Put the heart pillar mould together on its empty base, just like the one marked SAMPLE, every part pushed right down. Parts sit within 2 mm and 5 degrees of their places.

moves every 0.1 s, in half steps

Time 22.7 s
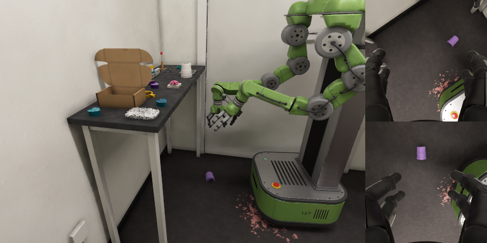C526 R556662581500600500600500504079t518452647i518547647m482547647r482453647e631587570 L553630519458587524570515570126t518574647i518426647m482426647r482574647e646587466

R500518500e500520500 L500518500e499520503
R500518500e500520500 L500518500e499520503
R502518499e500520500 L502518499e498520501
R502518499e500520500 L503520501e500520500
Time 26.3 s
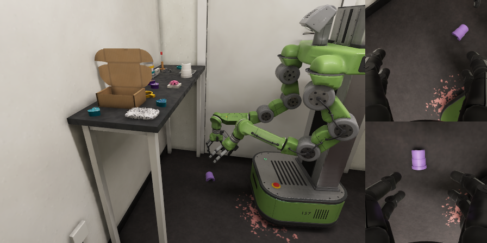C526 R555716582500600500600500504079t518452647i518547647m482547647r482453647e631640570 L553683519458587524570515570126t518574647i518426647m482426647r482574647e646640466

R502544499e500544500 L502544499e500544500
R502542499e500544500 L500542500e500544500
R502544499e500544500 L500544500e500544500
R500540500e500542500 L500540500e500542500
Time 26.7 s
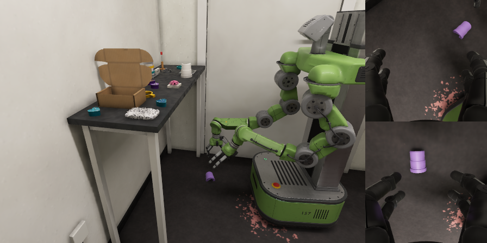C526 R556725581500600500600500504079t518452647i518547647m482547647r482453647e631649570 L553693519458587524570515570126t518574647i518426647m482426647r482574647e646649466

R500540500e500542500 L502540499e500542500
R500542500e500544500 L502542499e500544500
R500544500e500544500 L500544500e500544500
R500542500e500542500 L500542500e500542500
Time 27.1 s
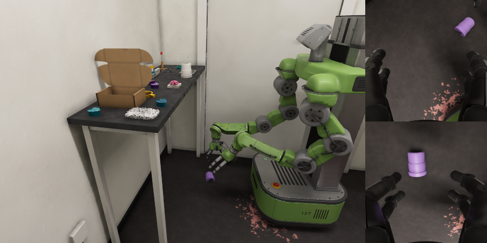C526 R556734581500600500600500504079t518452647i518547647m482547647r482453647e631658570 L553702519458587524570515570126t518574647i518426647m482426647r482574647e646658466

R500540500e500542500 L500538500e500542500
R500540500e500542500 L502540499e500544500
R500542500e500542500 L500542500e500544500
R502540499e500542500 L500542500e500542500
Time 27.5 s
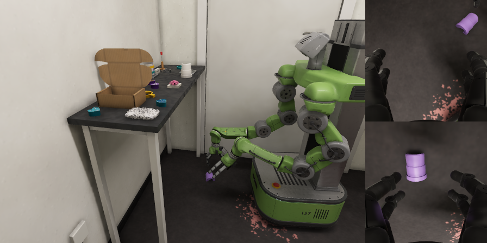C526 R555743581500600500600500504079t518452647i518547647m482547647r482453647e631667570 L553711519458587524570515570126t518574647i518426647m482426647r482574647e646667466

R502540499e500542500 L500540500e500540500
R500538500e500542500 L502538499e500540500
R500540500e500542500 L502540499e500542500
R500536500e500540500 L500536500e500542500
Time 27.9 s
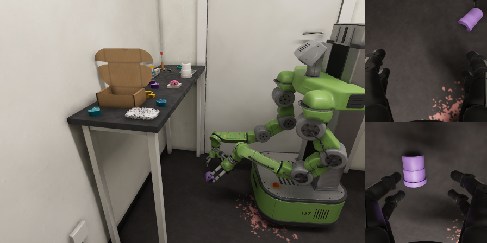C526 R556751581500600500600500504079t518452647i518547647m482547647r482453647e631676570 L553718519458587524570515570126t518574647i518426647m482426647r482574647e646676466

R500530500e500538500 L500530500e498538501
R500522500e500532500 L500522500e498532501
R500516500e500522500 L500516500e498522501
R500508500 L500508500
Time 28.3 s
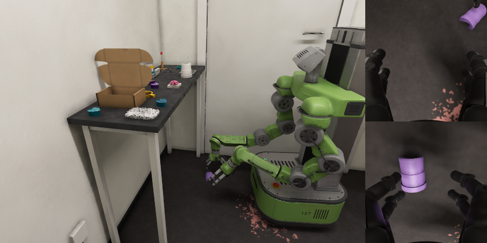C526 R556757581500600500600500504079t518452647i518547647m482547647r482453647e631683570 L553725519458587524570515570126t518574647i518426647m482426647r482574647e646683466

hold
hold
hold
R483506500
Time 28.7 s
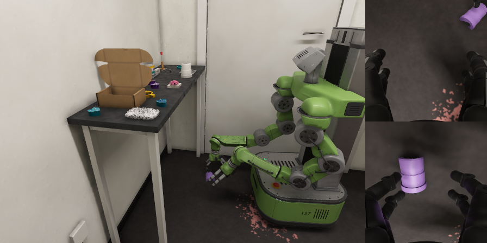C526 R555757581500600500600500504079t518452647i518547647m482547647r482453647e631683570 L553725519458587524570515570126t518574647i518426647m482426647r482574647e646683466

R465514503
R458524504500502500500
R463532504
R477542501
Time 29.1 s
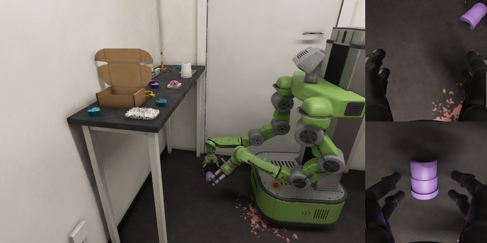C526 R547763582500600500600500503079t518452647i518547647m482547647r482453647e622683571 L553725519458587524570515570126t518574647i518426647m482426647r482574647e646683466

R492548501
R500546500
R500534500
R500522500
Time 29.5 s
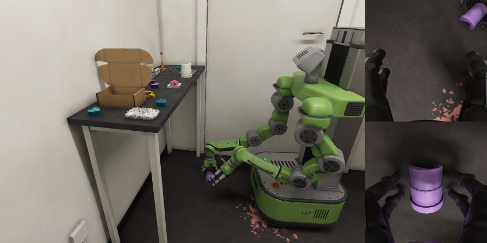C526 R547772582500600500600500503079t518452647i518548647m482547647r482453647e619684571 L553725519458587524570515570126t518574647i518426647m482426647r482574647e646683466

R500512500
R500504500500500500500
hold
R500498500
hold
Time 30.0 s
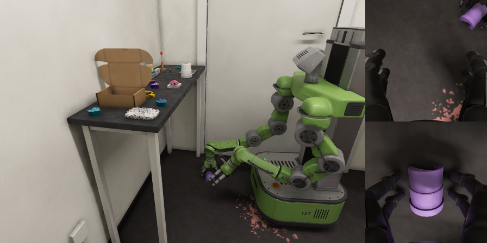C526 R547773582500600500600500503079t518452647i518548647m482547647r482453647e618685572 L553725519458587524570515570126t518574647i518426647m482426647r482574647e646683466

hold
hold
hold
R497498499
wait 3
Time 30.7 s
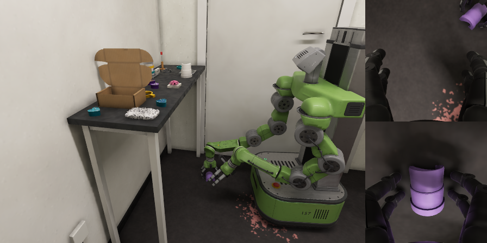C526 R546773582500600500600500503079t518452647i518548647m482547647r482453647e618684572 L553725519458587524570515570126t518574647i518426647m482426647r482574647e646683466

R502502499t500506500i500495500m500495500r500505500
R503504501t500512500i500489500m500489500r500511500
R503502501t500512500i500488500m500489500r500512500
Rt500511500i500488500m500488500r500512500
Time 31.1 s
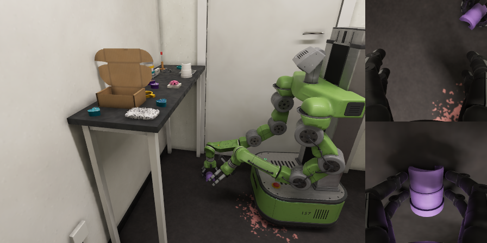C526 R547773582500600500600500503060t518463647i518539647m482541647r482460647e618685572 L553725519458587524570515570126t518574647i518426647m482426647r482574647e646683466

R502502499t500505500i500495500m500489500r500505500
Rt500501500i500499500m500495500r500505500
Rt500509498i500486498m500487498r500514498
Rt500520495i500472493m500473493r500528493
R502500499t500527491i500462486m500462487r500538486
R502492499r500536487
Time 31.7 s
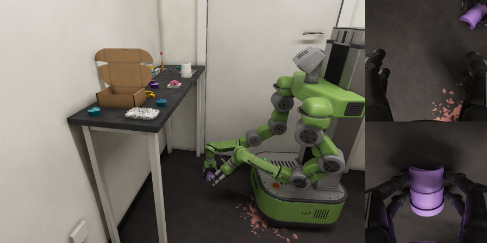C526 R547773582500600500600500503048t518469646i518533646m482536646r482466646e618685572 L553725519458587524570515570126t518574647i518426647m482426647r482574647e646683466

R502482499t500523492i500466488m500466489r500533488
R498464501t500521493i500468489m500468490r500531490
R500452500t500520494i500470490m500470491r500530491
R500444500t500519494r500529491
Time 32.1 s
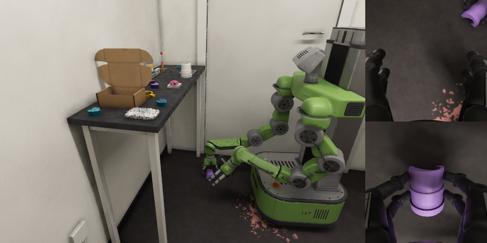C526 R547767582500600500600500503048t518469646i518533647m482536646r482466646e620684571 L553725519458587524570515570126t518574647i518426647m482426647r482574647e646683466

R504446500m500470492
R506448500i500471491m500471492r500528492
R513454499
R525470497
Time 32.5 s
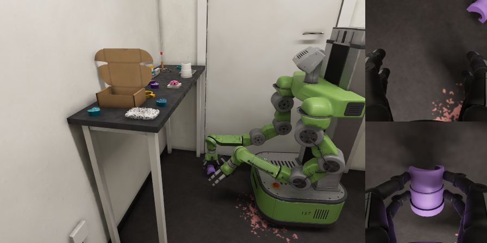C526 R549755582500600500600500503048t518469646i518533647m482536646r482466646e624682571 L553725519458587524570515570126t518574647i518426647m482426647r482574647e646683466

R533488496
R529498497
R519500499
hold
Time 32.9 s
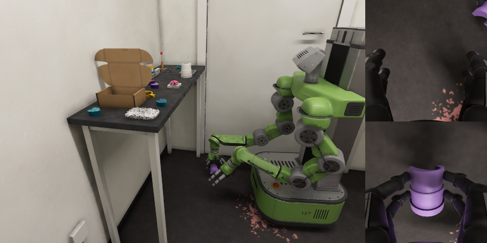C526 R554755581500600500600500503048t518469646i518533647m482536646r482466646e630682570 L553725519458587524570515570126t518574647i518426647m482426647r482574647e646683466

hold
R500498500
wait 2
R502494499 L500494500
R500486500e500484500 L500488500e500488500
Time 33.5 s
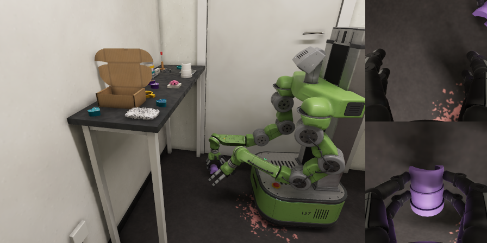C526 R554755581500600500600500503048t518469646i518533647m482536646r482466646e630682570 L553725519458587524570515570126t518574647i518426647m482426647r482574647e646683466

R500478500e498476501 L500478500e500480500
R500470500e498466501 L500470500e500470500
R500464500e500462500 L502464499e500462500
R500454500e500454500 L500454500e500454500
